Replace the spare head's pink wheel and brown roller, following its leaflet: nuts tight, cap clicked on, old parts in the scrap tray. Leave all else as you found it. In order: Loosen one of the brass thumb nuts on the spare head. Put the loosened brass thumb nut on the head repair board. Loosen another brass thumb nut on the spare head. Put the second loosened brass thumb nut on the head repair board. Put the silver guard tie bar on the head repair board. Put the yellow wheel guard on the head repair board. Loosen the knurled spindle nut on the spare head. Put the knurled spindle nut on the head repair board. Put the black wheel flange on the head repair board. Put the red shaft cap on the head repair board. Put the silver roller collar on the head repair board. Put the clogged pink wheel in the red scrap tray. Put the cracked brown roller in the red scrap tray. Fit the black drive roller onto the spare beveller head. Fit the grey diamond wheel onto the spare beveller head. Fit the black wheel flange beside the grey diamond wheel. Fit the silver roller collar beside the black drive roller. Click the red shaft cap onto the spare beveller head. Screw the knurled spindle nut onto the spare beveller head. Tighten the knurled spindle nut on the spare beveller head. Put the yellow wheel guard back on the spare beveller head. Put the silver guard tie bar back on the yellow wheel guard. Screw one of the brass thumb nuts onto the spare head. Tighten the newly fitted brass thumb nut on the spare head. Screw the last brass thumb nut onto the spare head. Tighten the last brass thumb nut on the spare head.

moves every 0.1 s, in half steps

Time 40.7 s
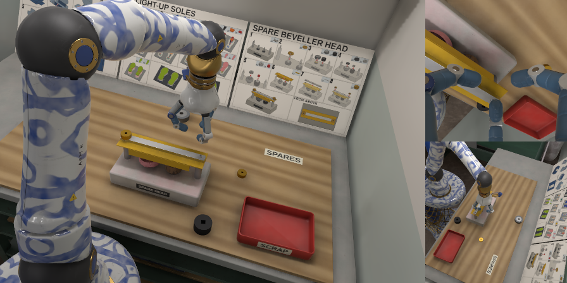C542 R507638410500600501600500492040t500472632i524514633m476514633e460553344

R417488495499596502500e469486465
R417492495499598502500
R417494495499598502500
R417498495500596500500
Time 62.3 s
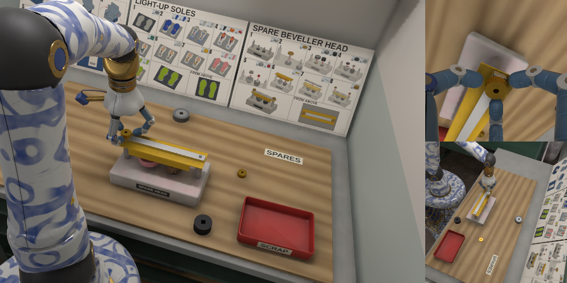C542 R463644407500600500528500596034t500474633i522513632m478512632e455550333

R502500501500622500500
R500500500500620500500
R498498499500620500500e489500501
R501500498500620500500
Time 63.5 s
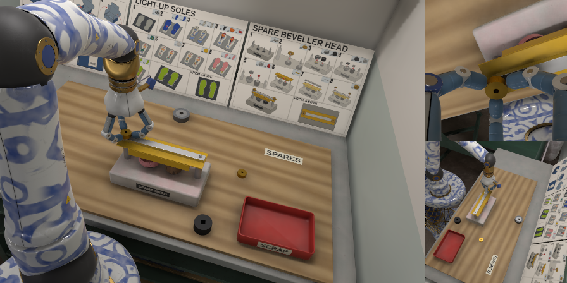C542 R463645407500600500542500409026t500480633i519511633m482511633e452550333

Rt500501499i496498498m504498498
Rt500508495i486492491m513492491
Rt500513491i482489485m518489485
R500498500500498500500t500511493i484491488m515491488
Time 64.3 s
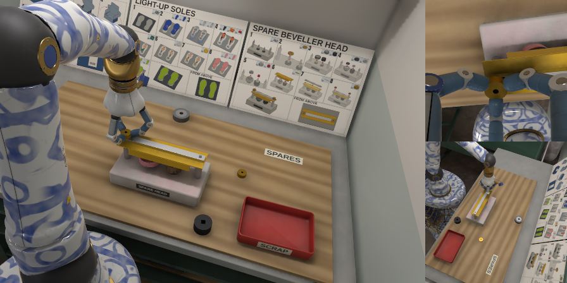C542 R463645407500600500572500430020t500482631i515509632m484509632e452550333

R500498500500386500500
R500498500500382500500t500505497i491494494
R500498500500380500500i491494493m510495493
R500498500502378501500i491494494m510495494
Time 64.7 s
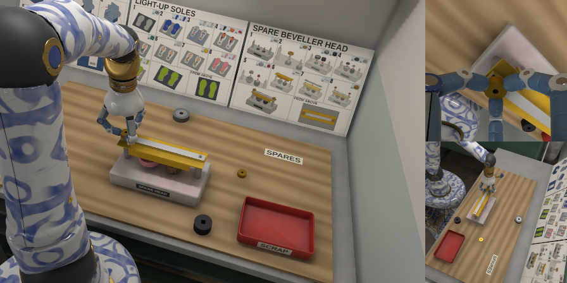C542 R463645407500600500600500509020t500482631i515509632m484509632e453550333

R498498499502378501500
R498496499500380500500m510496494
R498496499500380500500
R500498500500380500500
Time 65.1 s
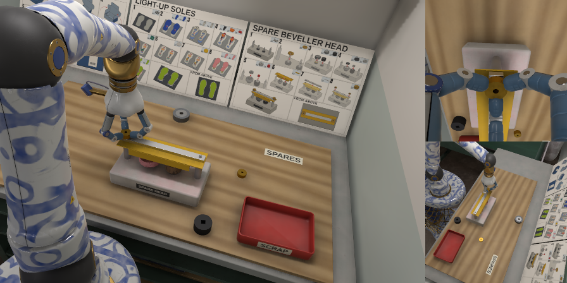C542 R463645407500600500565500576020t500482631i516509632m485509632e455550333

R500498500502378501500i492495494m509496494
R500498500500378500500t500504498m508496495
R500498500500380500500i492495495
R500498500500380500500
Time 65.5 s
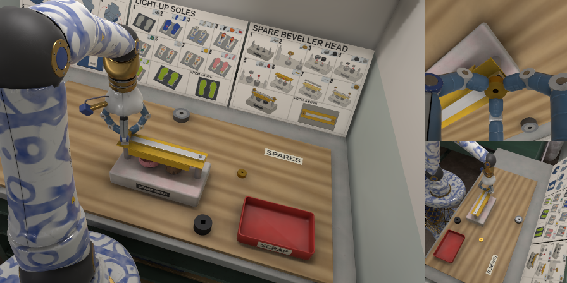C542 R463645407500600500482500598020t500482631i516509632m485509632e455550333

R500498500502380501500
R500498500500380500500
R500498500500380500500i493495495m508497495
R500498500500378500500
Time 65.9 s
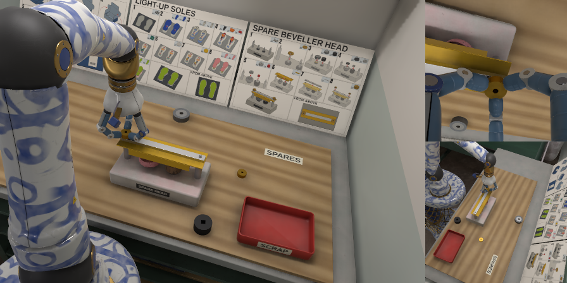C542 R463645407500600500408500539020t500482632i516509632m485509632e456549333

R500498500500378500500
R500498500500380500500
R500498500500380500500
R500498500502380501500
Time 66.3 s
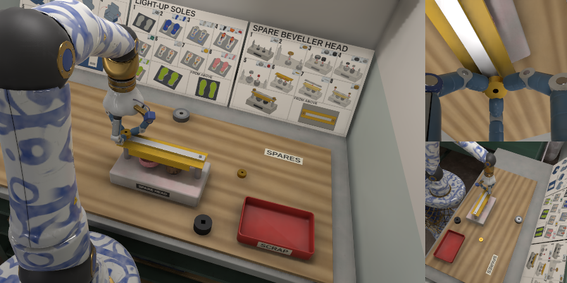C542 R463645407500600500411500454020t500482632i516509632m485509632e457549333

R502498501502382501500
R502498501500390500500t500503498i494497496m506497496e496500499
R500498500500414500500t500501500i498499499m502499499
R500498500500446500500t500499500i501500500m499500500
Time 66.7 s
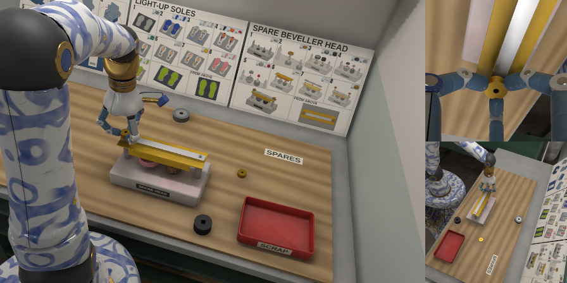C542 R463644407500600500462500407021t500481632i516510632m485509632e457549333

R500498500500490500500t500498500i501500500
R500498500500528500500t500498500i502500500m499501500
R500498500500568500500t500497500i502501500m498501500
R500500500500598500500t500496500i504502499m495503499
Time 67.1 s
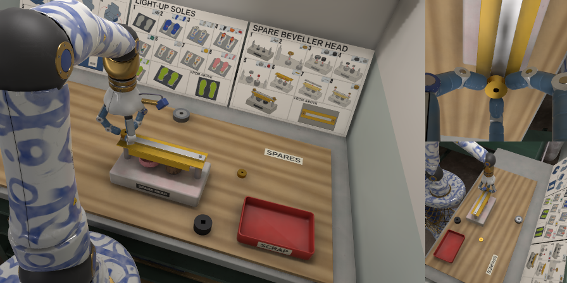C542 R463644407500600500437500422026t500478632i519510633m482511632e457549332

R500500500500614500500t500496501i504502500m495503500
R500500500498620499500i503502500m496502500
R500500500498622499500
R500500500500620500500t500499500
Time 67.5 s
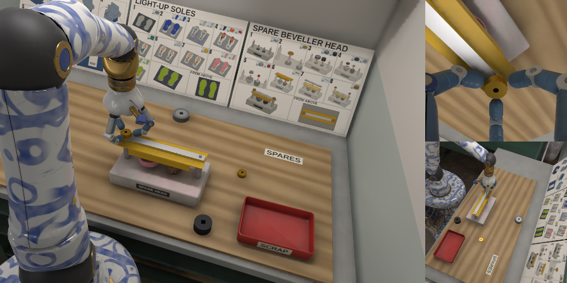C542 R463644407501600500400501498034t500475633i522512632m478513632e456549333

R500500500500620500500
R500500500500620500500
R500500500500620500500
R500500500500620500500
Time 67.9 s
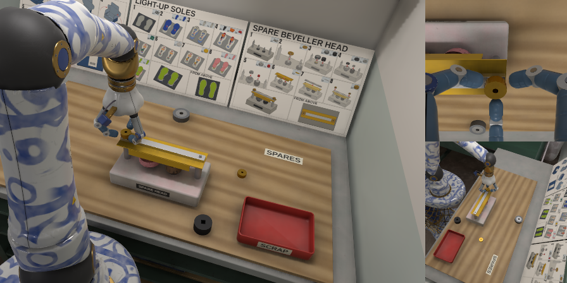C542 R463644407501600500435500576035t500475632i522513632m478513632e456549333

R500498500499622502500
R502500501500620500500
R500500500500620500500e490500499
R501500498500620500500
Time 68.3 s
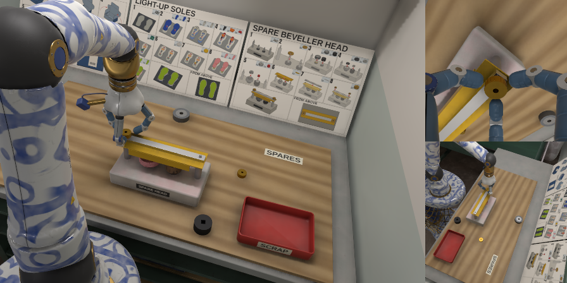C542 R463644407500600500517500599035t500475632i522513632m478513632e455550333

R500498500500622500500
R502498501500620500500
R500500500500620500500
R498500499500620500500
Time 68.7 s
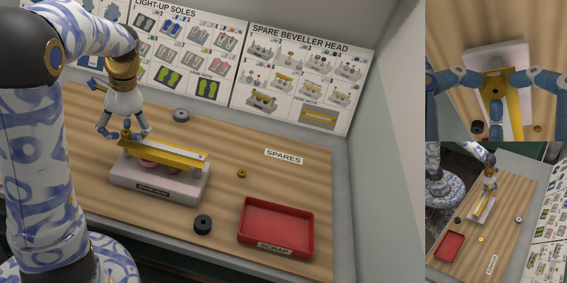C542 R463644407500600500581500559035t500475632i522513632m478513632e454550333

R500500500500620500500
R500500500500620500500
R500500500500620500500
R500500500500620500500
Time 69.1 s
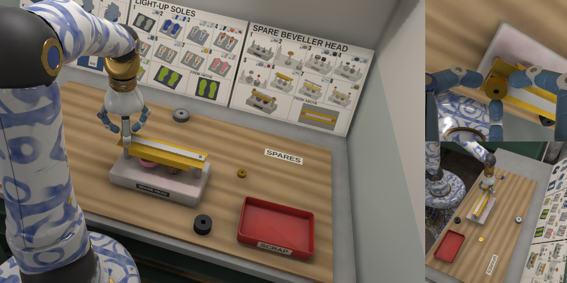C542 R463644407500600500593500464035t500475632i522513632m478513632e453550333

R500500500500618500500
R500500500500610500500t500503500i498499500m502499500
R501498498500586500500t500505500i496498500m504498500
R501498498500556500500t500505500i496498500
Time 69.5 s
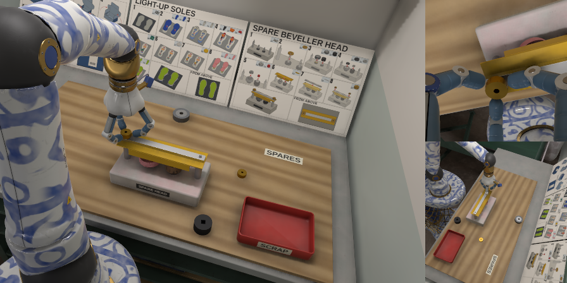C542 R463644407500600500552501415031t500477632i521512632m479512632e453550333

R500500500498528499500t500504500i496498500m504498500
Rt500503500i496498500m504498500
Rt500504497i492495495m507496496
Rt500511492i483490487m517490488
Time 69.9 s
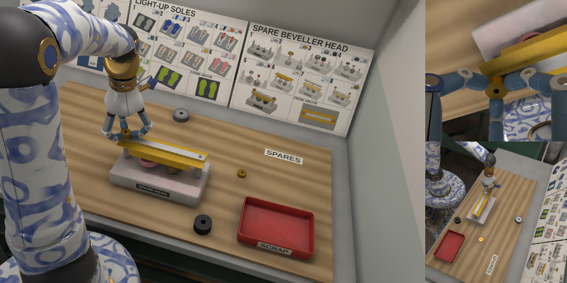C542 R463644407500600500541500409021t500482632i516509632m484509632e452550333

Rt500513491i481489485m518489486
Rt500510493i484491488m515491488
R500498500500490500500t500508495i486492491m513492491
R500498500500474500500t500507496i488493492m512493492
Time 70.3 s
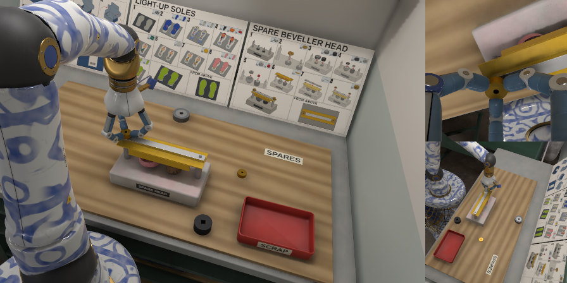C542 R463645407500600500543500410020t500482631i516509631m484509631e452550333

R500498500500446500500t500506496i490494493m510494493
R500498500502414501500t500505497i491495494m509495494
R500498500502394501500
R500498500500384500500
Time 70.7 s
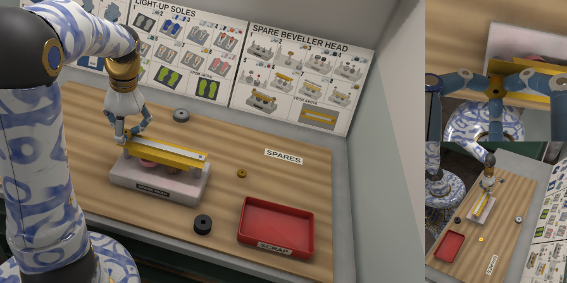C542 R463644407499600500585501447020t500482631i515509632m484509631e453550333

R500498500501380498500t500506496i491494493m510495493
R500498500500380500500
R500498500500380500500
R500498500500378500500
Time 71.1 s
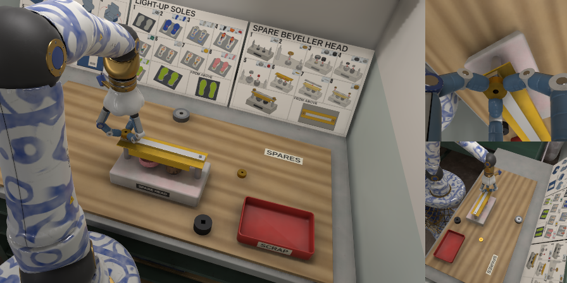C542 R463644407500600500591500541020t500482631i515509631m484509631e454550333

R500498500502378501500e497500497
R500498500502380501500
R500498500500380500500
R500498500500380500500i490494493m511495493
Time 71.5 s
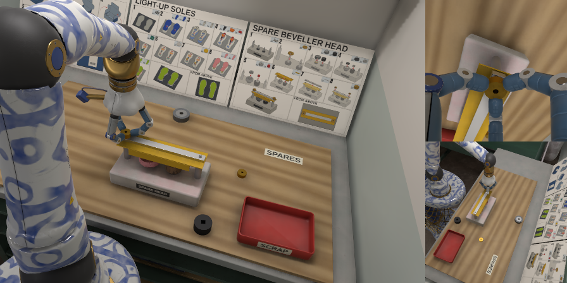C542 R463644407500600500537500593020t500482631i516509631m484509631e454550333

R500498500500378500500
R500498500500378500500
R500498500500378500500
R500498500502380501500
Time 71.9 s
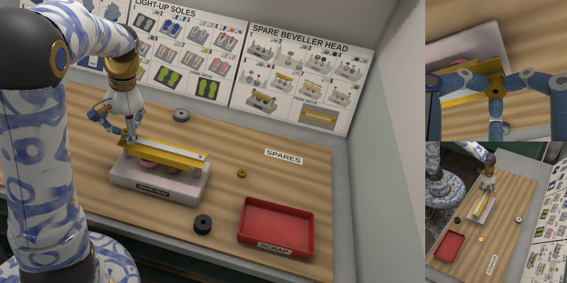C542 R463644407500600500451500587020t500482631i516509631m484509631e455550333

R500498500500380500500
R500500500500380500500
R500500500500380500500
R500500500500380500500
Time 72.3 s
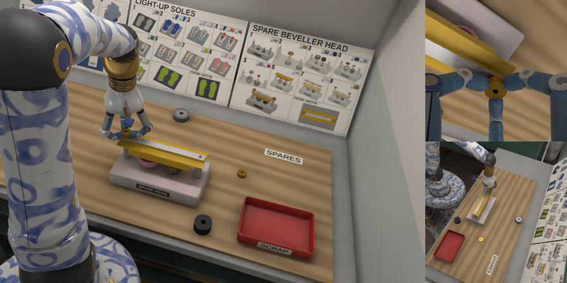C542 R463644407500600500400500507020t500482631i516508631m484509631e456550333

R500498500500378500500
R502500501500378500500
R502500501500382500500
R500500500500384500500
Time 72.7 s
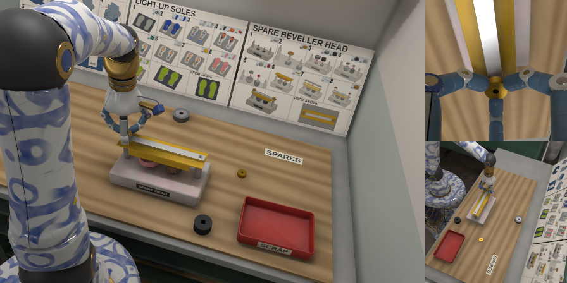C542 R463644407500600499430500428020t500482631i516508631m484509631e457550333

R500498500502400501500
R500498500502428501500
R500498500500460500500
R500496500500484500500
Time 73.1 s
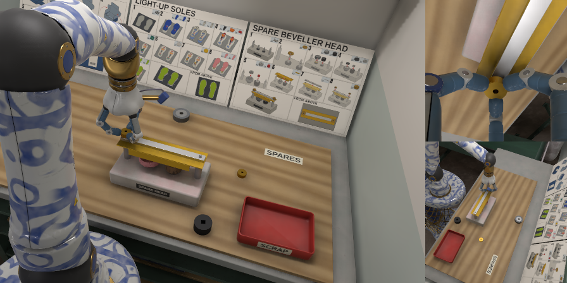C542 R463644407500600500468500405020t500482631i516508631m484509631e457549332

R500492500t500505497i491496495m509495494
R500488500t500504498i493497496m507497496
R500488500
hold
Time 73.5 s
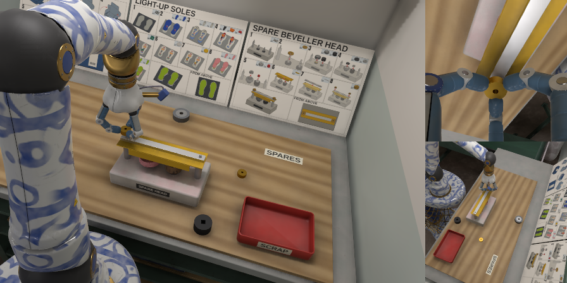C542 R463642407500600500469500405020t500482631i516509631m484509631e457549332

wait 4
R500500500
hold
hold
R490494502500502500500
R476490506500510500500
